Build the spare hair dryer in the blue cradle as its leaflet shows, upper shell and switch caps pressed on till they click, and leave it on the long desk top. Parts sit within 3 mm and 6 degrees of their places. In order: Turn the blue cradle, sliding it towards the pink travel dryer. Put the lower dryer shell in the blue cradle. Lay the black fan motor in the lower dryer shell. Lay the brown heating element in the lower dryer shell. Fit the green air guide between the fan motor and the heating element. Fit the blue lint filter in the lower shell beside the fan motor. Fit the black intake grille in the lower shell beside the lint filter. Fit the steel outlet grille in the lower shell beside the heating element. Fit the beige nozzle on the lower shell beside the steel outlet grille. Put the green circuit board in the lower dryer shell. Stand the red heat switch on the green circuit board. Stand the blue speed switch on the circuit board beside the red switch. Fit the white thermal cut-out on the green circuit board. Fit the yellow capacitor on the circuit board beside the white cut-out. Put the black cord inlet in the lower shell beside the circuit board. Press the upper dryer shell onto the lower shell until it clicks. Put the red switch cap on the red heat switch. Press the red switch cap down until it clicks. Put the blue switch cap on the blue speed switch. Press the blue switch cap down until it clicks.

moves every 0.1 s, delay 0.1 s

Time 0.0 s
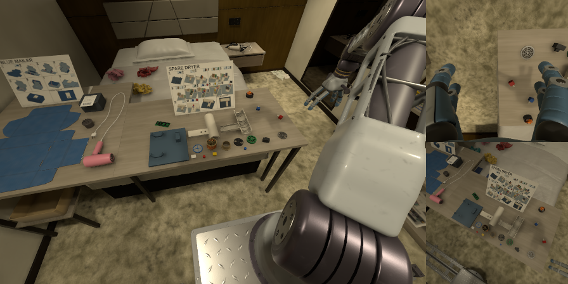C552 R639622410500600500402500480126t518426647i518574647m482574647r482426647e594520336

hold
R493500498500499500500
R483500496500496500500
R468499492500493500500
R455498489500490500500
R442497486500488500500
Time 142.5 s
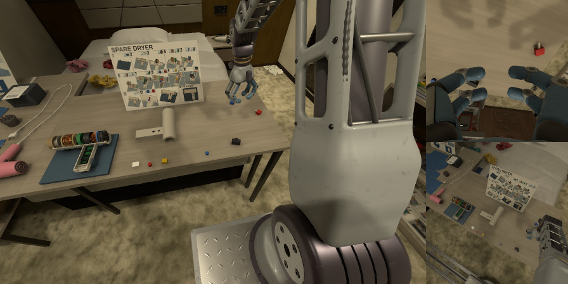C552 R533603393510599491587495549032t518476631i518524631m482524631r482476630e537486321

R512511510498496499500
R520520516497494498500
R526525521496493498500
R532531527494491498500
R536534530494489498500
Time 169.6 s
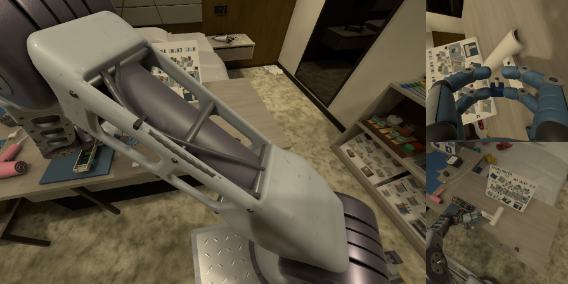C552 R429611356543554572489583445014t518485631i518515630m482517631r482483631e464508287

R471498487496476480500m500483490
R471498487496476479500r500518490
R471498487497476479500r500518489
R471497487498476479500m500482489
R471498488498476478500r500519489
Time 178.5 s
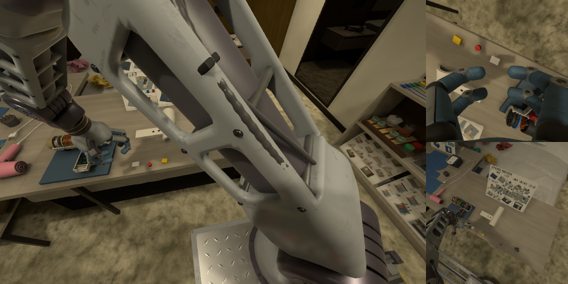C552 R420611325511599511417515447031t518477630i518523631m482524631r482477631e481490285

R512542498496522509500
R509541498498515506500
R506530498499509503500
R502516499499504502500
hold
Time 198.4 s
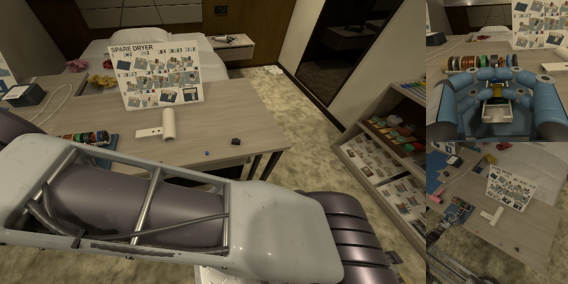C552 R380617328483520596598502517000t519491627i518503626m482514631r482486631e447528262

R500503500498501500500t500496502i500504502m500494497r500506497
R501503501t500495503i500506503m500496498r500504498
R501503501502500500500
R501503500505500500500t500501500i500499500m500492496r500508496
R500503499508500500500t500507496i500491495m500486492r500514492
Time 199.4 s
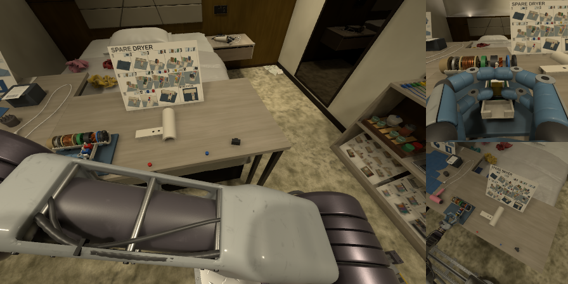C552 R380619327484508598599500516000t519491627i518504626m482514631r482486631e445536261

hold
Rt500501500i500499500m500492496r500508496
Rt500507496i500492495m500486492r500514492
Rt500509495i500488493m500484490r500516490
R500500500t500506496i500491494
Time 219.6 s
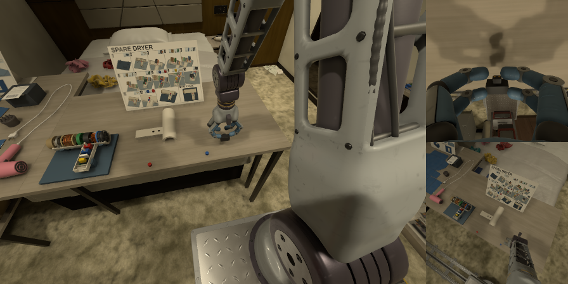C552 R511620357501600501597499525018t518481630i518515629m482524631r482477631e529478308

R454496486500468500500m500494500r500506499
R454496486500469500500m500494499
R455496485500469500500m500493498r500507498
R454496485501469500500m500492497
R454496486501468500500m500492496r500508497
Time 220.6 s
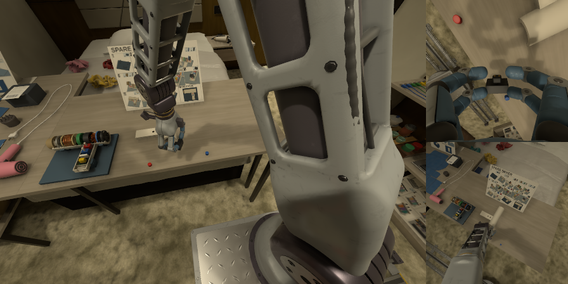C552 R461616341500600505511495599024t518480631i518520631m482523632r482477632e504480295

R454496485501468499500m500489494r500511494
R454496485501468500500m500488494r500512494
R454496486500469499500m500488493r500512493
R454496486501469499500m500487493r500513493
R454496486501469499500
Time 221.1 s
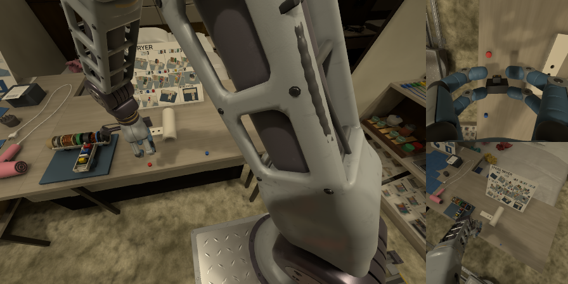C552 R439614334500600506460494592024t518480631i518520631m482523632r482477632e495483292

R454495485501469499500m500486493r500514493
R454496486501469499500m500486492r500515492
R454496485501468499500m500485492
R454496485501468499500r500516492
R453496485502469499500m500484492
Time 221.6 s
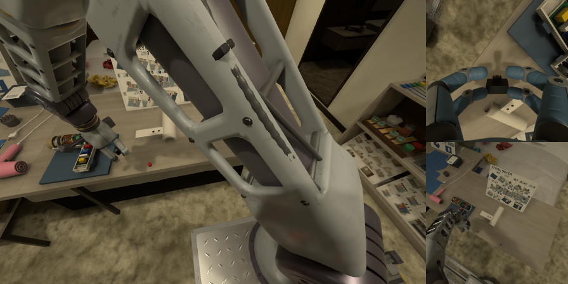C552 R412611326498600508414494550024t518480631i518520631m482523631r482477632e481491287

R453496486502469499500m500483491r500517491
R454496486502469499500
R454496486501469499500m500482491r500518491
R458503486501471499500m500482490r500518490
R464513488502475500500m500481490r500519490
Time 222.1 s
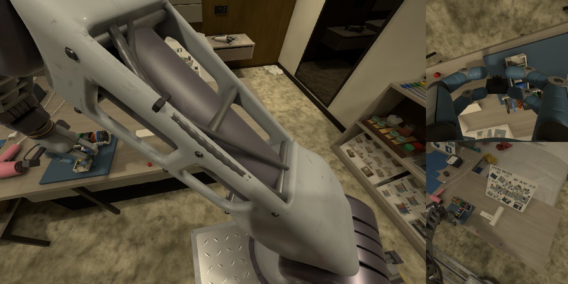C552 R388610318496600509400496497024t518480631i518520631m482523631r482477632e469501283

R476521492501484500500
R489523497500493500500m500480489r500520489
R497516500
R500507500m500479489
Rm500479488r500521488
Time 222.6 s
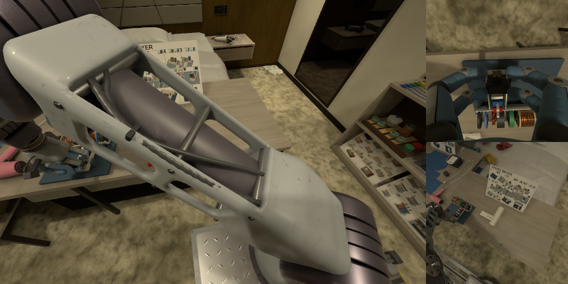C552 R382618316495599509402496482024t518480631i518520631m482523631r482477632e463508283

Rm500478488r500522488
Rr500522487
Rm500477487r500523487
R499501500501500501500
R498503501m500476486r500524486
R499504501501500501500
R500504501m500475486r500524485
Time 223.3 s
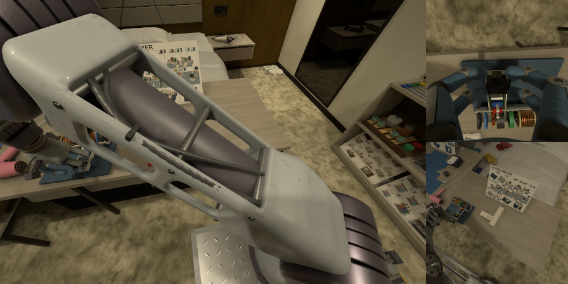C552 R381619316494599510402496482024t518480631i518520631m482523631r482477632e463509283

R501502500m500475485r500525485
R501502500m500474485
R501502499501500499500r500526484
R500502499501500498500m500474484
R499502499499500497500m500473484
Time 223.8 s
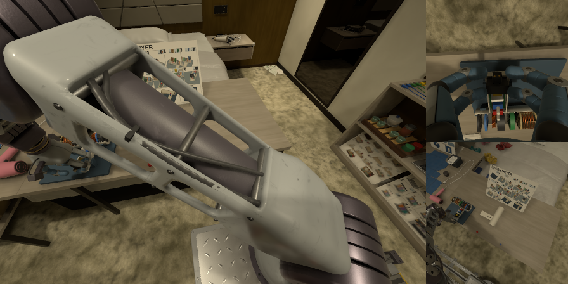C552 R382621316494599511402496482024t518480631i518520631m482523631r482477631e462509283

R499501499498501497500m500473483r500527483
R499502500496500498500m500472483
R500502501495500499500r500528482
R500503502494500499500m500471482
R499502501495500499500
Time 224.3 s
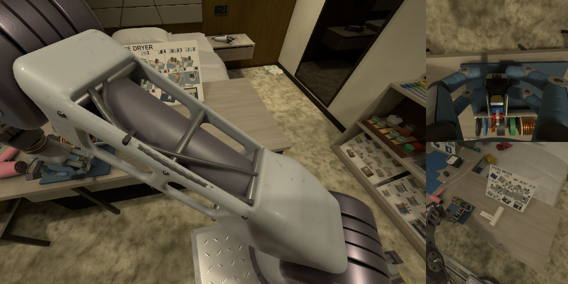C552 R382622316498600505402499482024t518480631i518520631m482523631r482477631e461512285

R499503502497500499500r500529481
R500503501m500470481
R500503501r500530480
hold
hold
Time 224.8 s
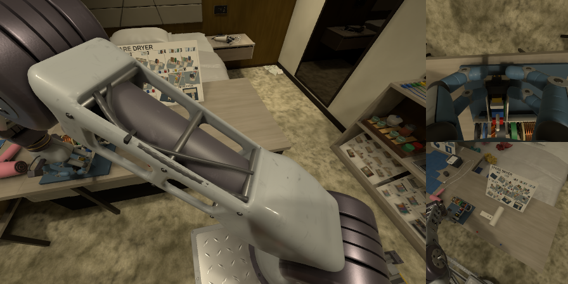C552 R381623316499600501402499482024t518480631i518520631m482523631r482477631e460514286

hold
Rt500499502i500502502m500498501r500502501
Rt500489510i500512510m500508509r500492509
Rt500471516i500531517m500528516r500472516
Rt500458514i500546514m500545514r500455514
Rt500461506i500541506m500541506r500459506
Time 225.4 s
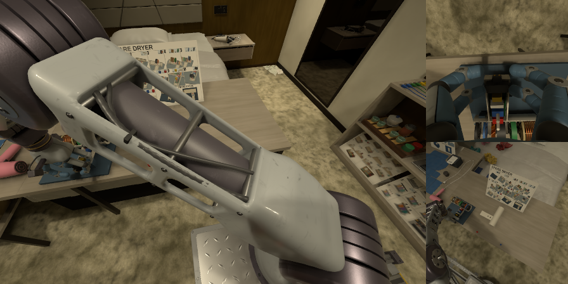C552 R381623317499600501402499482062t519461644i518539645m482539644r482461644e460514286

Rt500475500i500526499
Rt500487498i500511498m500511498r500489498
hold
Rm500502500r500498500
hold
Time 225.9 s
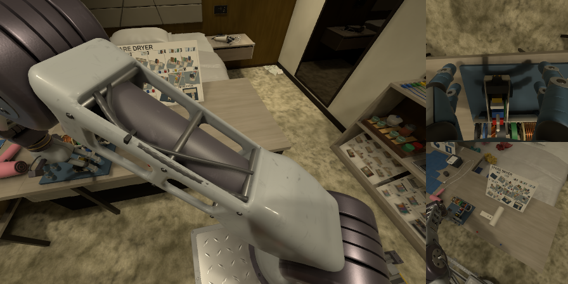C552 R381623317499600501402499482126t519427647i518573647m482573646r482427646e460514286

R501494500t500508500i500496500m500495500r500505500
R501485501499501500500t500512500i500493500m500491500r500509500
R506474507499505500500t500512500i500490500m500489500r500511500
R515466516500513500500t500509500i500490500m500490500r500510500
R524467525500521500500t500506500i500489500m500490500r500510500
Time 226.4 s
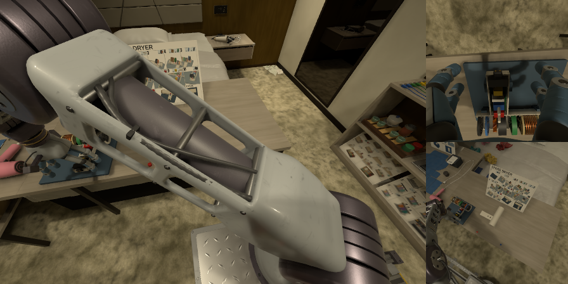C552 R382618318499600501401499485113t519437647i518567647m482566647r482435647e462511287

R531479533500527500500t500505500i500489500m500489500r500511500
R535491539499530500500t500504500i500489500m500489500r500512500
R537496540499531500500t500505500i500489500m500489500r500512500
R537499540500532499500t500506500i500489500m500489500r500512500
R537500539500532499500t500507500i500496500m500495500r500505500
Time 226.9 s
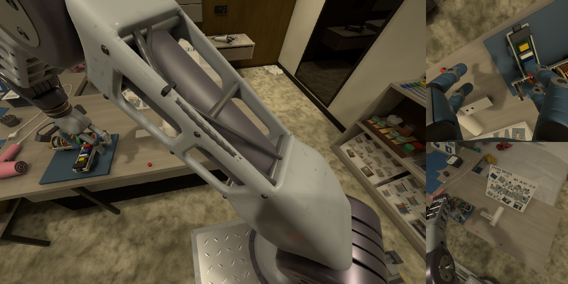C552 R400608337499600500407499537086t519447647i518549647m482548647r482453647e475500296

R536501540500531500500t500508500i500495500m500495500r500505500
R537502540500531500500t500508500i500496500m500497500r500502500
R536506539500531499500t500501500i500493499m500493499r500507499
R536514539500532499500t500509499i500479497m500479497r500521497
R534523538500530500500t500500499i500499500m500499500r500499500
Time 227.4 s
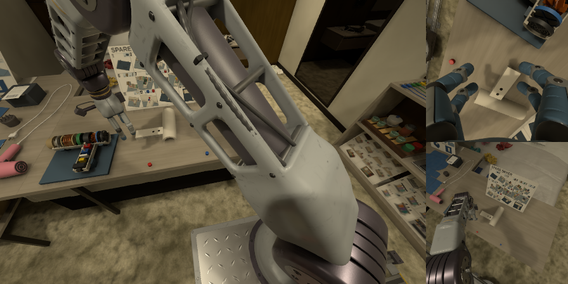C552 R419609358500600500443500582068t519456647i518540646m482540646r482461646e484499307

R531530534500527500500t500501500i500503501m500503501r500496501
R525531527500521500500t500499500i500510501m500510501r500489501
R517526518500514499500
R510516510501508500500t500501500m500503500
R504508504
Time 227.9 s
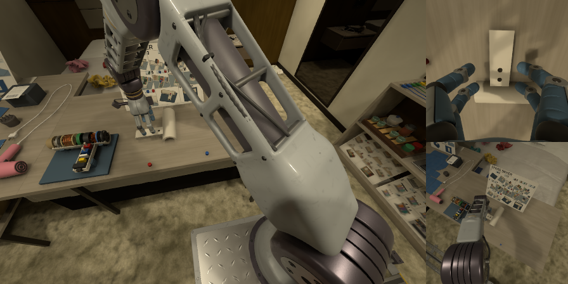C552 R432622371500600499477501597066t519459646i518540647m482540647r482460647e486505316

R501502501500501500500
R499500500
hold
hold
R500503500
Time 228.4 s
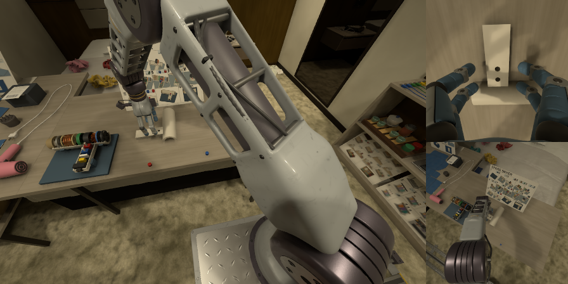C552 R433624373500600500480500598066t519459646i518541646m482541647r482459646e486506317

R500507500
R500512501500499500500
R500513501
R500514501
R500514500
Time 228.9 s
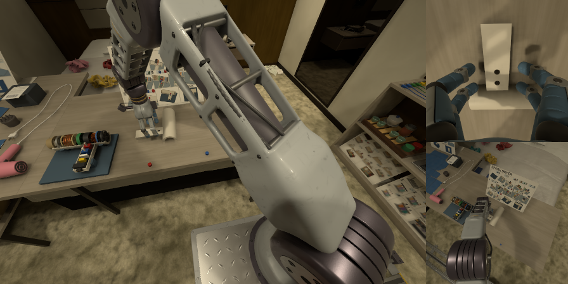C552 R433629373500600500479500598066t519459646i518541646m482541647r482459646e485509318

R500512500
R500509500t500502500i500498500m500498500r500502500
R499506500t500505500i500495500m500495500r500505500
R499504500t500509500i500491500m500491500r500509500
R500502500t500511500i500489500m500489500r500511500
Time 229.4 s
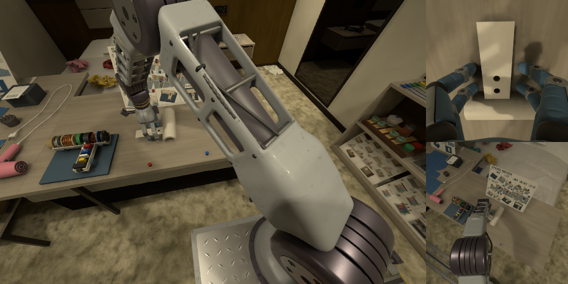C552 R433634373500600500479500598063t519461646i518539646m482539647r482461646e484511319

Rt500511500i500488500m500488500r500512500
Rt500504500i500494499m500493499r500506499
Rt500517495i500474492m500474492r500525492
Rt500532486i500455477m500455478r500544478
Rt500540479i500446466m500446466r500554466
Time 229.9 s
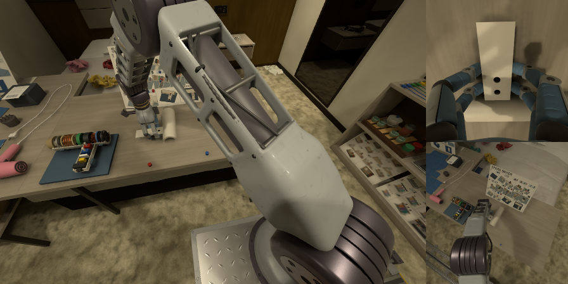C552 R433634373500600500479500598039t519473645i518528646m482527646r482473646e483511320

hold
Ri500447467m500448467
Rr500552468
hold
R500499500
R500493500
R499485499500499500500
R495473496500495500500
R490466492500490500500
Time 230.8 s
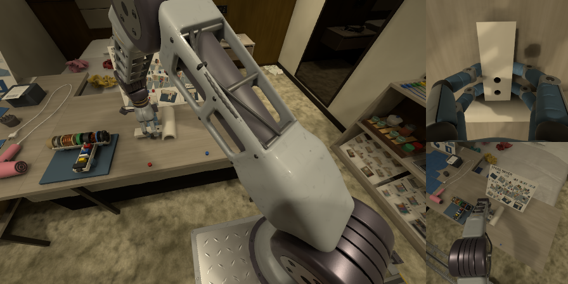C552 R432630373500600500478500598039t519473645i518528646m482528646r482473645e484510319

R482462486500483500500
R476467482500476500500
R472475478500471500500
R471483478500470500500
R470487477500470500500
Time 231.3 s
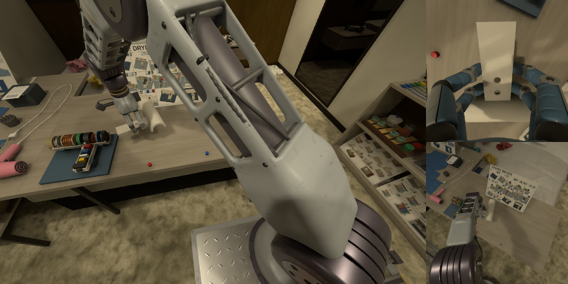C552 R421614364500600500442500582039t519473645i518528646m482528646r482473645e483503311

R470488478500470500500
R471488478500470500500
R471487478499471500500
R470487477499471500500
R470488478500470500500
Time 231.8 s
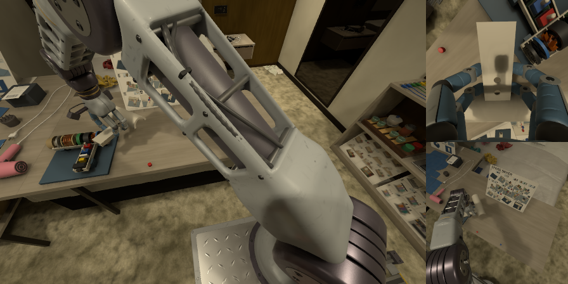C552 R406607352500600500408500540039t519473645i518528646m482528646r482473645e477504304

R471488478500470500500
R472489478500471500500
R474499480500474500500
R478509483500478500500
R487519490499487500500
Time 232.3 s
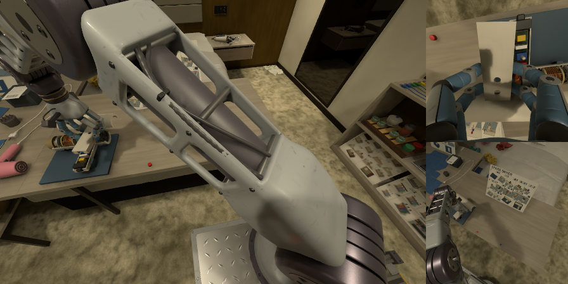C552 R390605340500600500401500487039t519473645i518528646m482528646r482473645e468509297

R495519496500495501500
R499514499500499501500
hold
hold
hold
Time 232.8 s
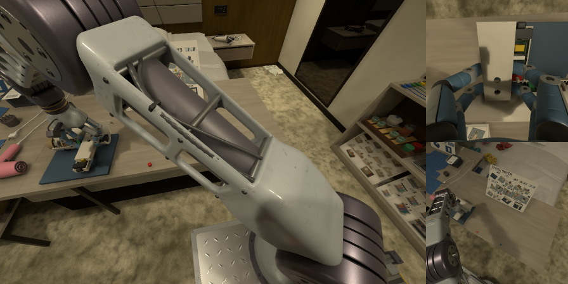C552 R389610339500600500402500482039t519473645i518528646m482528646r482473645e466512297

R493503500
R486507498
R482510497
R482510497
R482510498501500500500
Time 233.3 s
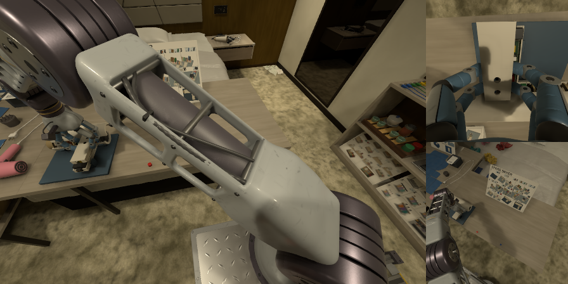C552 R383613338500600500402500482039t519473645i518528646m482528646r482473645e463516297

R484509498
R489506498
R496504499
R500503500
R500504500
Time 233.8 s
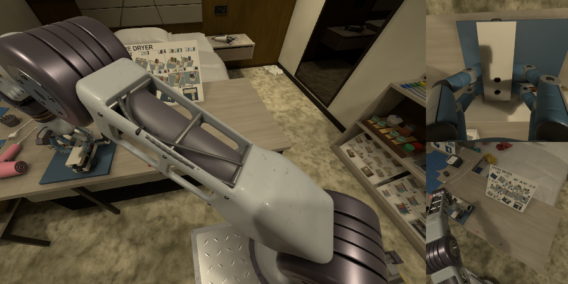C552 R378617337500600500402500482039t519473645i518528646m482528646r482473645e459524297

R500505500
R500506500
R500507500
R500506500
R500505500
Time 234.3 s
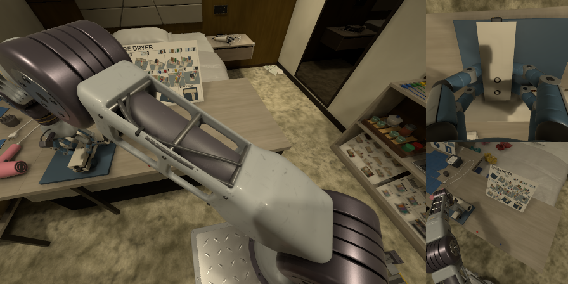C552 R378620337500600500402500482039t519473645i518528646m482528646r482473645e458525297

R500505500
hold
hold
hold
R500502500
R500505500
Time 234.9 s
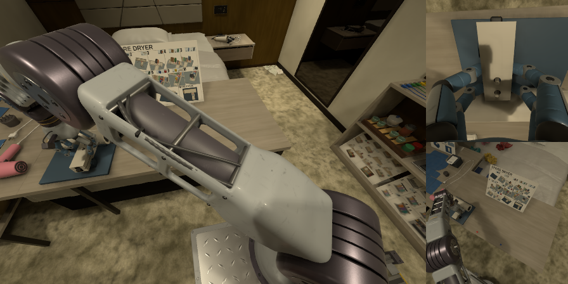C552 R378621337500600500402500482039t519473645i518528646m482528646r482473645e458526298

R500507500
R500509501
R500511501
R500513500
R500514500
R500515501
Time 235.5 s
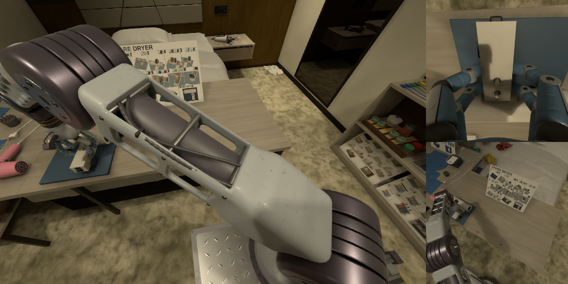C552 R377622337499600501402499482039t519473645i518528645m482527645r482473645e458527298

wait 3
R500509501
R500505501
R500502501
R500500501
R500499501
R500498501
R500497501
hold
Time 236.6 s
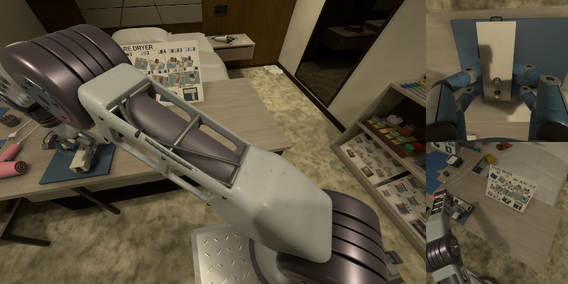C552 R378622337500600500402500482039t519473645i518528645m482527645r482473645e458526298

hold
hold
R500500500
R500502500
hold
hold
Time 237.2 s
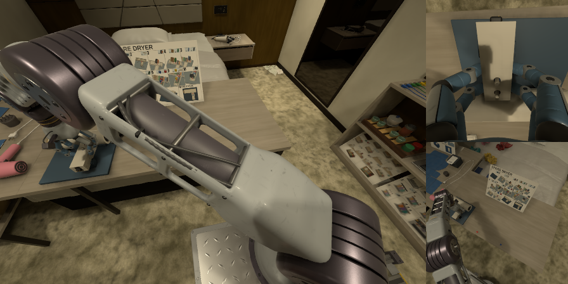C552 R378622337500600500402500482039t519473645i518528645m482527645r482473645e458526298

hold
Rt500533486i500453477m500453477r500547477
Rt500514498i500471491m500471491r500529491
Rt500490506i500505506m500505506r500495506
Rt500462504i500537503m500537503r500463503
Rt500458501i500545500m500545500r500455500
Rt500467497i500539496m500539496r500462496
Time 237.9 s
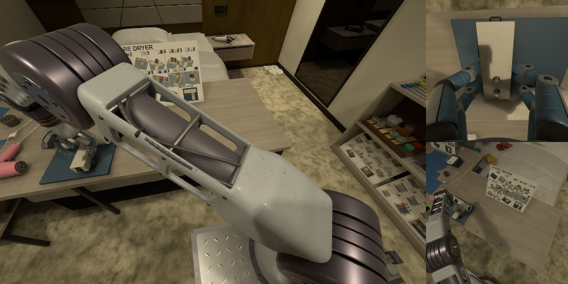C552 R378621337500600501402500482058t519461651i518535651m482535651r482464651e458526298

Rt500485496
Rt500493497
hold
hold
R500498500t500509500i500497500m500497500r500503500
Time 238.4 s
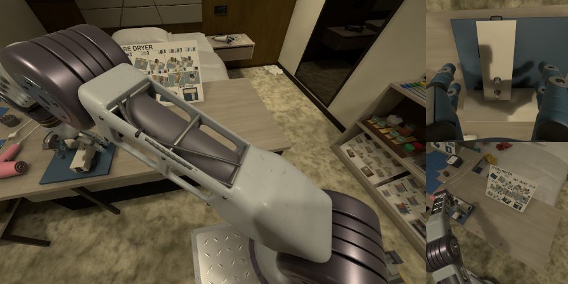C552 R378622337500600500402500482126t519426646i518574647m482573647r482427647e458526298

R500495500t500513501i500493500m500494500r500506500
R501491500t500512500i500490500m500491500r500509500
R502489500t500509499i500490499m500490499r500510499
R504487499500502500500i500490499m500490499r500510499
R507486498500503500500t500505500i500490500m500490500r500510500
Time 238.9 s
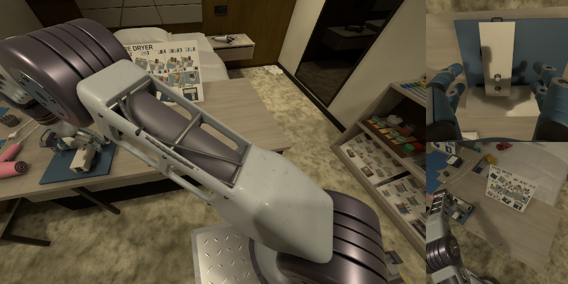C552 R378618337500600500402500482105t519441647i518562647m482562647r482438647e459523297

R511485498500505500500t500504500i500489500m500490500r500510500
R515486497500506499500t500505500i500489500m500489500r500511500
R519487496500508499500t500506500i500488498m500489499r500512499
R522489495500509500500t500507500i500489494m500489495r500512494
R524492496500510500500t500508500i500489489m500489490r500512490
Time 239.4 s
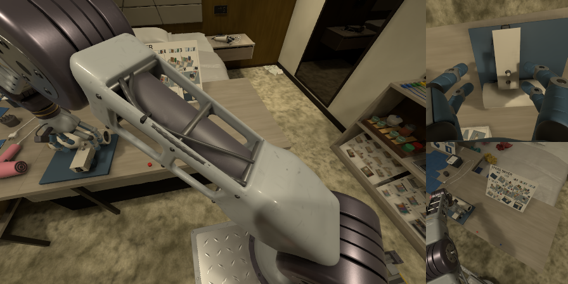C552 R385611336500600501400500491084t519447646i518547646m482548647r482452646e464515296

R526494495500511500500t500508498i500489486m500489487r500511486
R527498495499512500500t500508494i500490489m500490488r500510489
R528500495499512500500t500508491i500490494m500490493r500510493
R528504495500512499500t500509488i500490498m500490497r500510498
R527505494500512499500t500510489i500495499m500494499r500506499
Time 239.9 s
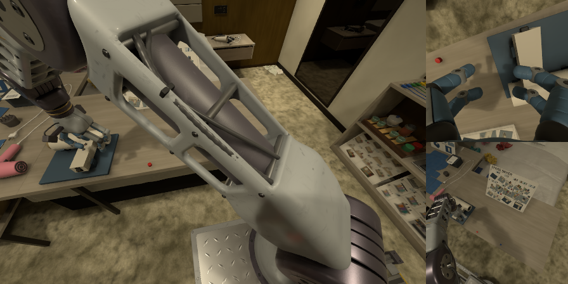C552 R400609333500600500401500514051t519462639i518528631m482529631r482472631e474500293

R526509494500512500500t500510493i500495500m500495500r500505500
R526510495500511500500t500508497i500496500m500496500r500503500
R526512495500511500500t500506499
R525513496500511500500t500505500i500498500
R525514495500510500500m500499500
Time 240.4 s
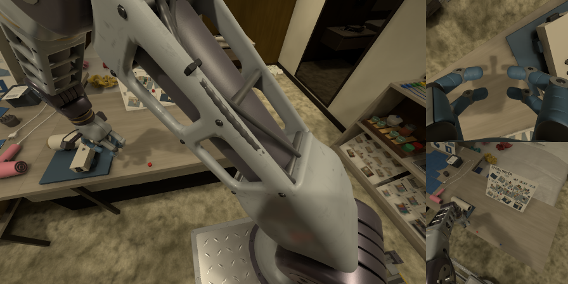C552 R413614331500600500406500534030t519475630i518521630m482522631r482478631e480494292

R524514495500510499500t500506498i500494497m500493497r500507497
R523514495500510499500t500502500i500500501m500499500r500501500
R522515496500509500500t500502499i500496498m500496498r500504498
R520515496500508500500t500499501i500503501m500503501r500497501
R518514497500508500500i500502501
